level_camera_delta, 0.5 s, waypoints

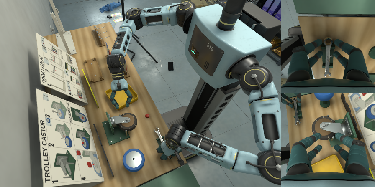R -90 744 467, 11 75 -65, -98 0 -17, 34, tips 19 -25 131, 19 25 131, -19 25 131, -19 -25 131. L 138 846 255, 0 100 0, -92 0 -39, 29, tips 19 23 131, 19 -22 131, -19 -22 131, -19 23 131. Base. Camera 1672, 0 81 59, 100 -1 0

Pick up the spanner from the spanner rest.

R500500500500500500499t500500500i500500500m500500500r500500500 L500500500500500500489t500493500i500505500m500507500r500493500 B500500500
